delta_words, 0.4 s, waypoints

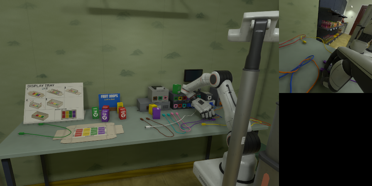R 571 568 1271, 39 91 15, 46 -5 -88, 0, tips 24 51 155, 26 79 156, 9 62 94, -14 58 84, -31 58 76. Base. Camera 1391, 0 27 96, 100 -1 0

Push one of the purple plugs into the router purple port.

R left 8 down 1 away 11 tipaway 0t500505498i501494497m500501495r499502496l500501497 B500500500
